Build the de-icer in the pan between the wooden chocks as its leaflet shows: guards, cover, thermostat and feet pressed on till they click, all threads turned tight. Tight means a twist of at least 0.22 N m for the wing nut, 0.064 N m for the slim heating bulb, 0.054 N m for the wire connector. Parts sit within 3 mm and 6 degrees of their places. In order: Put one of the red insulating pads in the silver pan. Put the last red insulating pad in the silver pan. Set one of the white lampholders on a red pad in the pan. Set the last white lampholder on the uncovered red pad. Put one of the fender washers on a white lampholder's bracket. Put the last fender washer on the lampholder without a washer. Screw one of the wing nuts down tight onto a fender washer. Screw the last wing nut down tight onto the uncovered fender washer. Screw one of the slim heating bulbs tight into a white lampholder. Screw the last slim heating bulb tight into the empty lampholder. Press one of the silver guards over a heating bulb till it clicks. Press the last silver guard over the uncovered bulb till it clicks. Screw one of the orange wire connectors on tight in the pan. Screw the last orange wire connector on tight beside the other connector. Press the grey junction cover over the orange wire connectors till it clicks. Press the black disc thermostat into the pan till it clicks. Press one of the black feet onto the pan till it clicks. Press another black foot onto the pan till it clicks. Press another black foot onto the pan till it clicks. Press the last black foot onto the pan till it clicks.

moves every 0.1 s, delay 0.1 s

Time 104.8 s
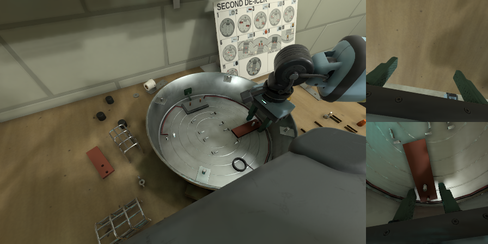C551 R558601327499600499453501588044e629540296 L382569237500600500590500543110e372526161 E474552

R472477492501476500500
R470485492500467499500
R470490492500463499500e477487523
R471492492500463500500e477485520
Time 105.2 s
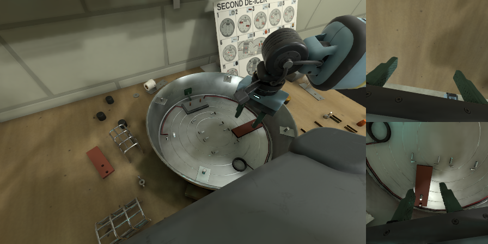C551 R547594324500600500423500564048e623536303 L382569237500600500590500543110e372526161 E474552

R471492492500463500500
R471492492500463500500
R471492492500463500500
R471493492500463500500
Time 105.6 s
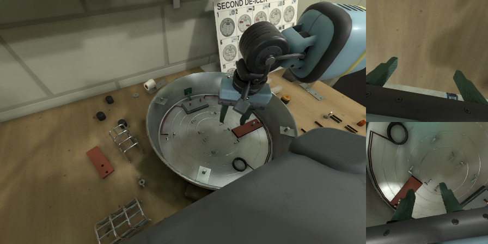C551 R532589320500600500400500504048e609529314 L382569237500600500590500543110e372525161 E474552

R471493492500463500500e472488515
R471492492500463500500
R471492492500464500500
R471493492500463500500
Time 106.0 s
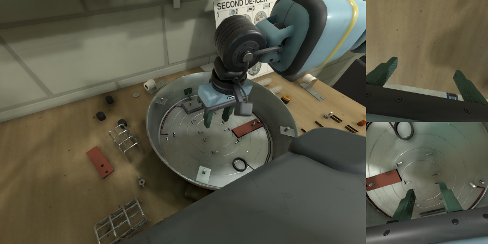C551 R521586317501600500410501456048e599525319 L382569237500600500590500543110e372525161 E474552

R472492492500463500500
R471492491500463500500e470492509
R471492492500463500500
R471492492500463500500
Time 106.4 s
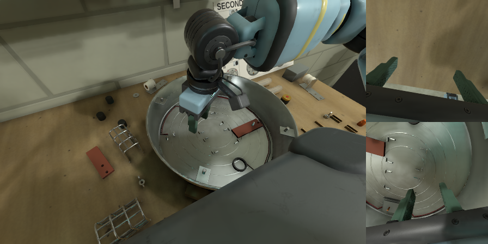C551 R508583313501600500449501414048e586523324 L382569237500600500590500543110e372526161 E474552

R471493492500463500500
R471492492500463500500
R472492492500463500500e471497503
R471493492500463501500e472495501
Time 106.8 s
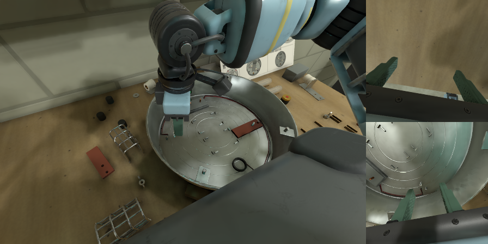C551 R495580310501600500504500400048e572522327 L382569237500600500590500543110e372526161 E474552

R471494492500463501500
R471494492501463500500
R471496492501463500500
R471499492500463500500
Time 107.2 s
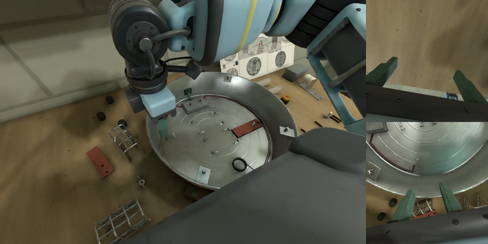C551 R482577306500600501557500418048e558521327 L382569237500600500590500543110e372526161 E474552

R472501492500463500500
R471501492500463500500
R471501492500463500500e471502494
R471502492500463500500
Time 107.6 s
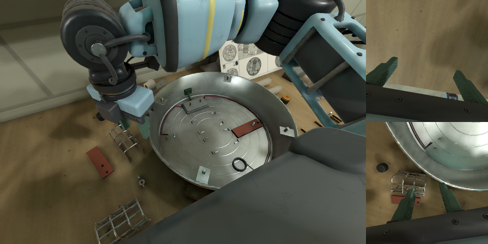C551 R469577303500600500593500462048e545524326 L382569237500600500590500543110e372526161 E474552

R471505492501463500500
R471509492500463500500
R471511492500463500500
R471513492500463500500
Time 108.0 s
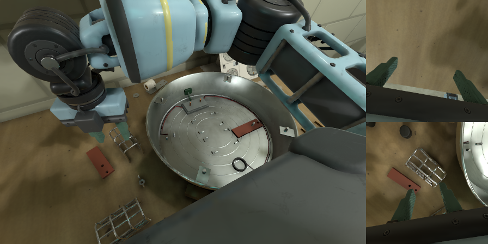C551 R456580299500600500598500518048e532526323 L382569237500600500590500543110e372526161 E474552

R470515492501463501500
R470519492501465501500
R475525493500477500500
R481528495500489500500
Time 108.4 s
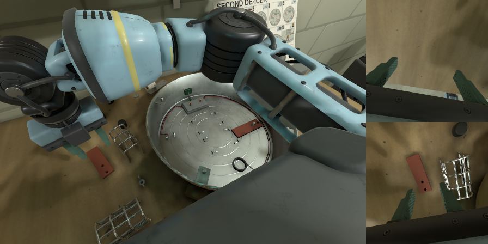C551 R443588296500600500576500566048e519532318 L382569237500600500590500543110e372526161 E474552

R490519497
hold
hold
hold
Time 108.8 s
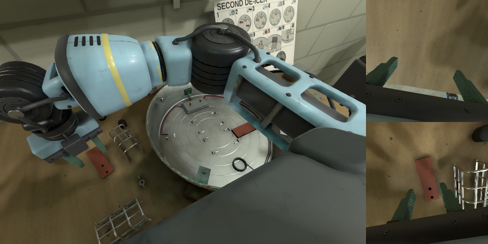C551 R440594295500600500572500570048e514537315 L382569237500600500590500543110e372526161 E474552

R502510501
R503520502
R502521502500499500500
R500517501
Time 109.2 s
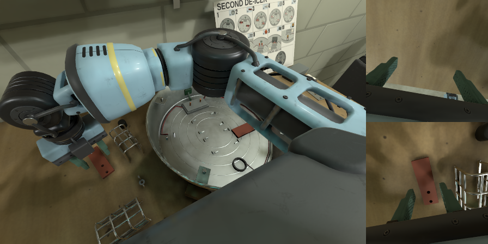C551 R441600295500600500572500570048e515539316 L382569237500600500590500543110e372526161 E474552

R500512500
R500507500
R500504500
hold
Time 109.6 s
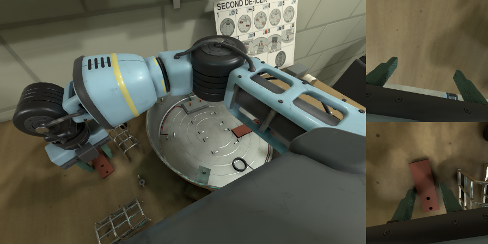C551 R441604295500600500571500570048e515542316 L382569237500600501590500543110e372526161 E474552

hold
R500500499500500500460
R500500499500500500460
R500500500500500500460
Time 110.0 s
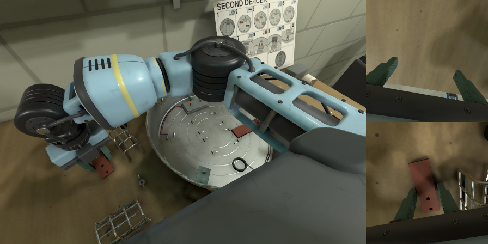C551 R441605295500600500571500570035e515543316 L382569237500600500590500543110e372526161 E474552

hold
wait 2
R504481502500502500500
R508462503500504500500e509476505
R514452506500510500500e515469507
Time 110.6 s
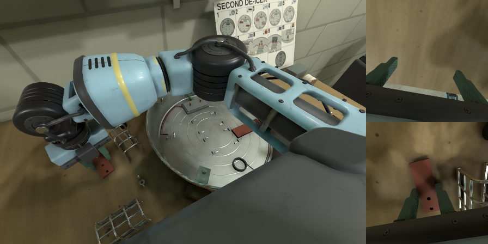C551 R441601295500600500572500569033e516541316 L382569237500600500590500543110e372526161 E474552

R519453508499517500500
R526464511499526500500
R531478513500532499500
R533486514500535500500
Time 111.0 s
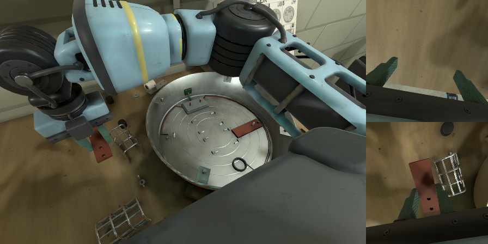C551 R451581300499600500591501542033e528528322 L382569237500600501590500543110e372526161 E474552

R533489514499536500500
R533490514499536500500
R534491514500535499500
R534491515500535499500e535490506
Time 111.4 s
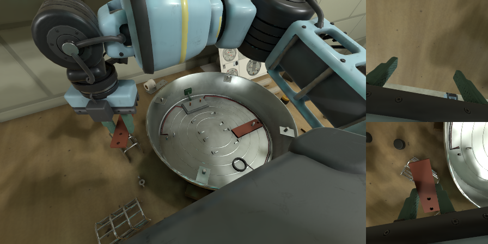C551 R464577305499600500600501496033e539526325 L382569237500600501590500543110e372526161 E474552

R533491515500536500500e536489504
R533492514499536500500e537492503
R533494514499535500500e535493501
R530502513500532500500e532499501
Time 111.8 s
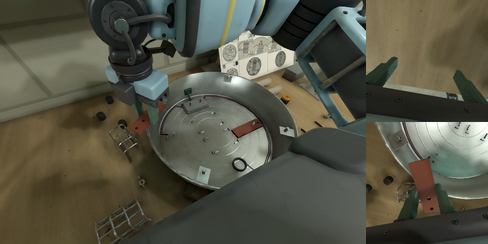C551 R479573311500600500583500444033e555522327 L382569237500600501590500543110e372526161 E474552

R526514511500529500500e528505501
R521532509500522500500
R516545508500515500500
R511545506500509500500
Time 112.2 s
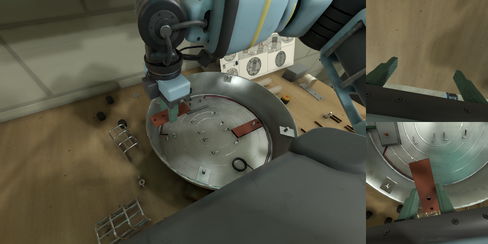C551 R491580316500600500552500414033e568524328 L382569237500600501590500543110e372526161 E474552

R508535504500504500500
R504519501
R502506500
R500500500
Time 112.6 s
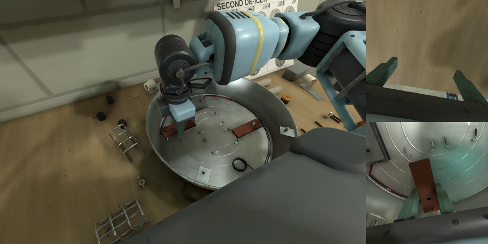C551 R495595318500600500544500410033e571532329 L382569237500600501590500543110e372526161 E474552

R500500500500501500500
hold
hold
R501500501
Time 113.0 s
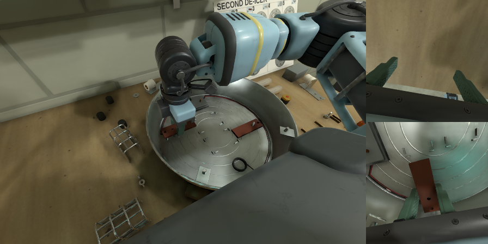C551 R495595318500600500543500410033e571532329 L382569237500600500590500543110e372526161 E474552

R503502501500499499500
R502504500
R500504500
R500503500
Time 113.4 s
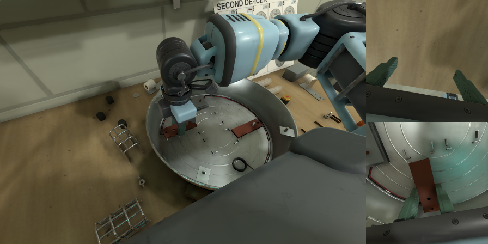C551 R496596318501600500544500410033e572533329 L382569237500600500590500543110e372526161 E474552

R500503500
R500503500
R500504500
R500503500
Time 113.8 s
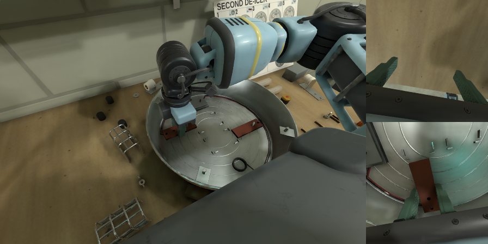C551 R496598318501600500544500410033e571534329 L382569237500600500590500543110e372526161 E474552

R500502500
hold
hold
hold
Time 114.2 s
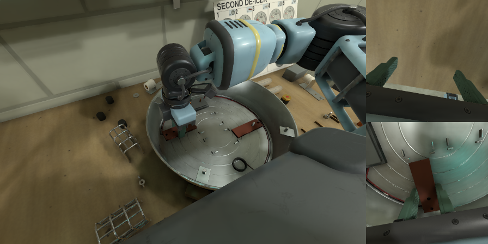C551 R496598318501600500544500410033e571534329 L382569237500600500590500543110e372526161 E474552

R500504500
R500509500
R500510500
R500509500
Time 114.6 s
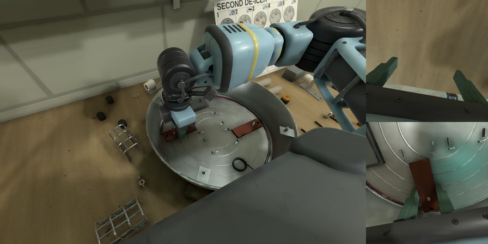C551 R496601318501600500544500410033e571535329 L382569237500600500590500543110e372526161 E474552

R500506500e499500500
R500503500e500498500
hold
hold
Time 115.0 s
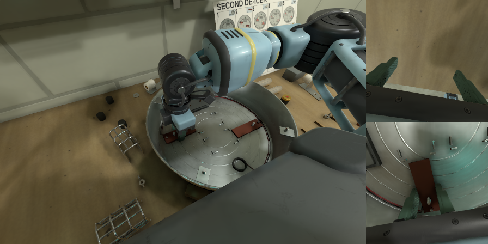C551 R496603318501600500544500410033e571536329 L382569237500600500590500543110e372526161 E474552

hold
hold
R500500500500500500511
hold
hold
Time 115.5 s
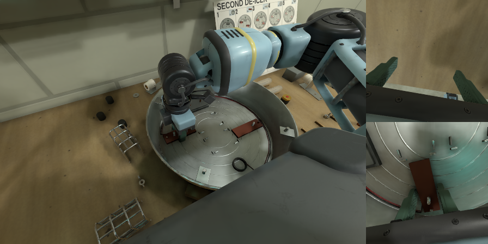C551 R496603318501600500544500410044e571536329 L382569237500600500590500543110e372526161 E474552

hold
R506493502500501500500
R516480506500503500500
R529473511500507500504
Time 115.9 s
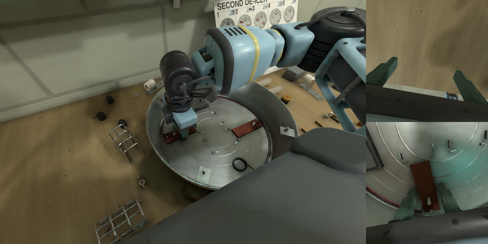C551 R498601319501600500543500410044e572535329 L382569237500600500590500543110e372526161 E474552

R544476516500514500500
R553480519499519500500e555494483
R555481520499520500500e553496478
R555482520500520500500e550499475
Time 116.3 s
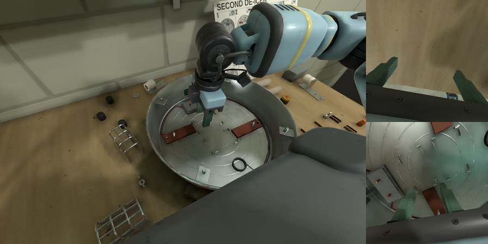C551 R517591326500600500522500402048e591532324 L382570237500600501590500543110e372526161 E474552

R554482520500521500500e546501473
R554481519500521500500
R555481520500521499500
R555483521500521499500
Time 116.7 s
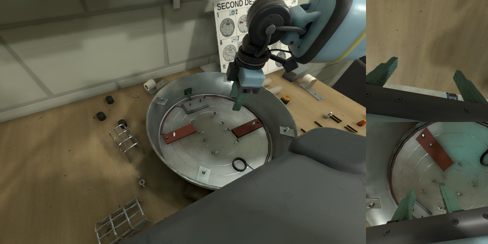C551 R542582335499600500490500401048e613532311 L382569237500600501590500543110e372526161 E474552

R555486521500521500500
R556491521500522500500
R557497521500522499500
R557501521500522499500
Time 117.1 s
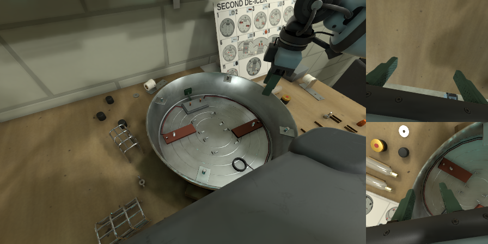C551 R570577345499600500454499411048e628537296 L382569237500600501590500543110e372526161 E474552

R557504521500522499500
R557507522500522499500
R556510522500522500500
R556511521501521500500
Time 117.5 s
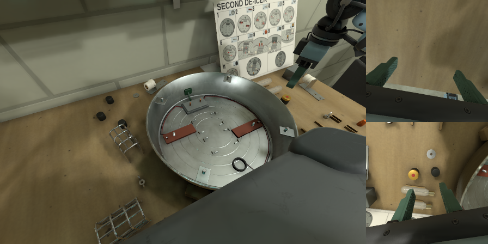C551 R592579353499600499430499429048e633540290 L382569237500600501590500543110e372526161 E474552

R556511521501521499500
R556511522500521499500
R555511522500521500500
R551513520501518500500
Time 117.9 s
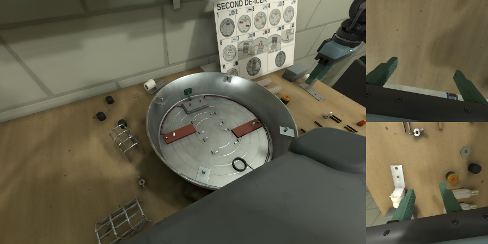C551 R617584362499600499410499455048e634541287 L382569237500600501590500543110e372526161 E474552

R542515517501512499500
R528512512501506499500
R511506506
R501501502500500499500
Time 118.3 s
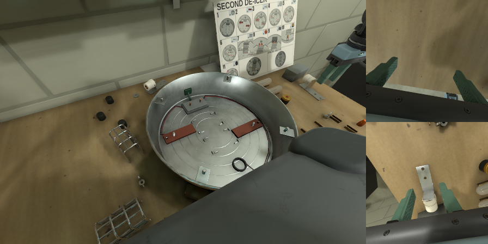C551 R633589367499600500404499471048e632541290 L382569237500600500590500543110e372526161 E474552

R499500501500500499500
hold
R500506501
R500516501
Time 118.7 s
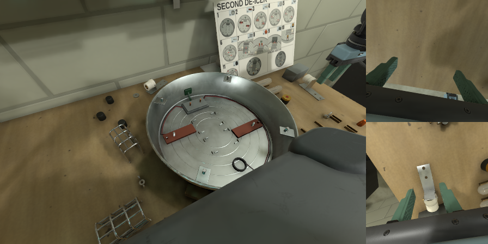C551 R633589368500600500404500471048e632541291 L382569237500600500590500543110e372526161 E474552

R500523501
R500524501
R500522500
R499518500
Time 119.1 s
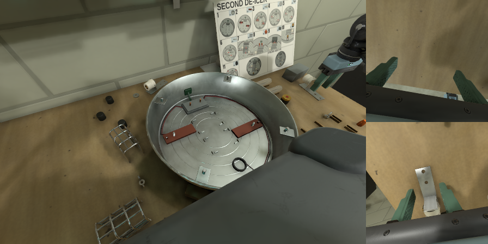C551 R633599368500600500404500471048e632542291 L382569237500600500590500543110e372526161 E474552

R500513500
R500508500
R500505500
hold
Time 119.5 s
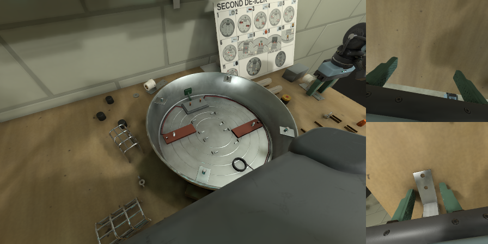C551 R633604368500600500404500471048e632543291 L382569237500600500590500543110e372526161 E474552

R500501500
hold
R500500500500500500460
R500500500500500500460
R500500500500500500460
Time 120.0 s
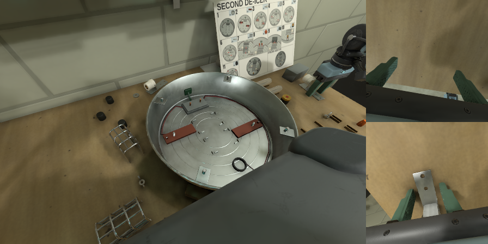C551 R633605368500600500404500471046e632543291 L382569237500600500590500543110e372526161 E474552

R500500500500500500468
hold
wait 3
R485486492500493499500
R469472483500485499500
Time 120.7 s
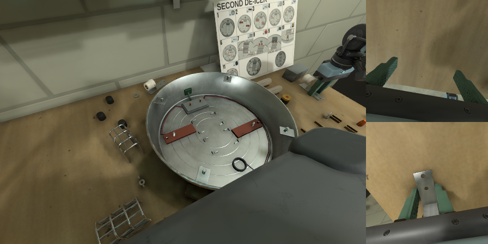C551 R633605368500600500404500471032e632543291 L382569237500600500590500543110e372526161 E474552

R459467476501477500500
R454469473500470501500
R451470472499466500500
R450471472499465500500
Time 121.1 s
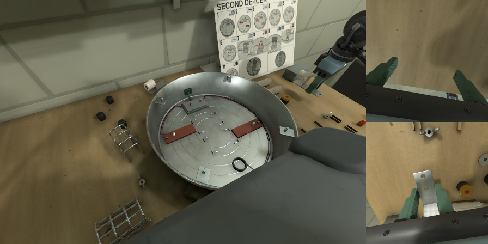C551 R617592359500600501419501441032e636542284 L382569237500600500590500543110e372526161 E474552

R450471471499466500500
R450471471499466500500
R448474471500465500500
R447479470500464500500
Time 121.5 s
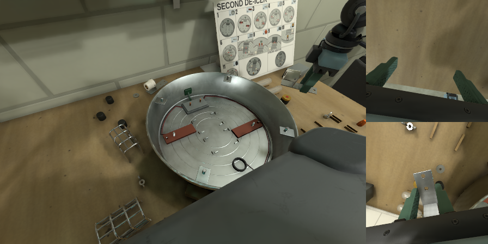C551 R594579347500600501460501408032e636541283 L382569237500600500590500543110e372526161 E474552

R447481469499463500500
R447484470499464500500
R453496474499468500500e486494521
R461512478499473500500e489495516 Le501498500
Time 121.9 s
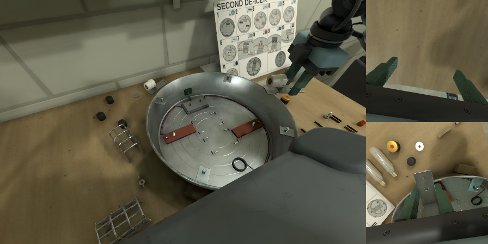C551 R571571334500600501514501401032e632539291 L382569237500600500590500543110e372526161 E474552

R472534484499482501500
R481550490500489501500
R487550494
R491540495500498501500
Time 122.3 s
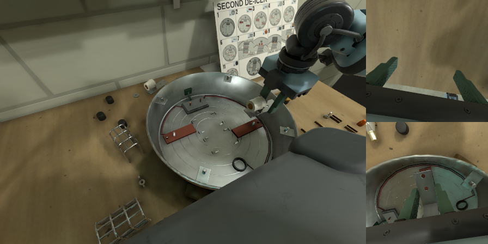C551 R558584326500600500542500409032e629539296 L382569237500600500590500543110e372525161 E474552

R495522497
R498507499
hold
hold
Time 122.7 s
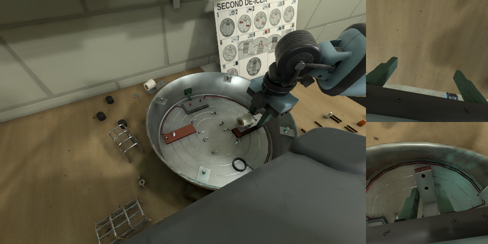C551 R556595325500600500544500410032e628541297 L382569237500600500590500543110e372525161 E474552

R501503500499499500500
R501506500
R500506500
R500504500
